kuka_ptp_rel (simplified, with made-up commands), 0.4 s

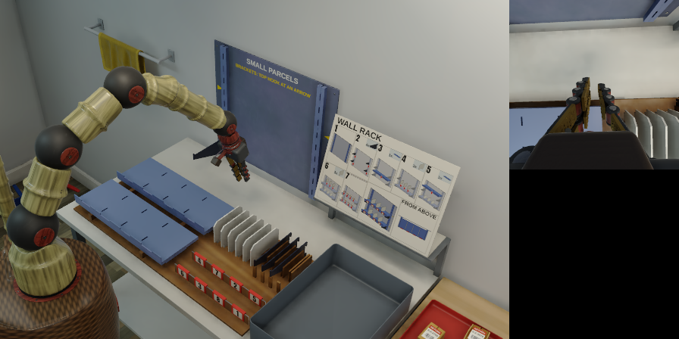R joints -19 30 25 77 5 28 -10, 734 258 159, 30 15 -94, 42 -91 -1, 14. Torso joints 258. Camera 93 -1260 1425, 33 73 -60, 91 -41 1

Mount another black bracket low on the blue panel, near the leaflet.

PTP_REL {A1 7.81, A2 -2.92, A3 1.95, A4 2.91, A5 5.68, A6 -1.69, A7 -12.23}
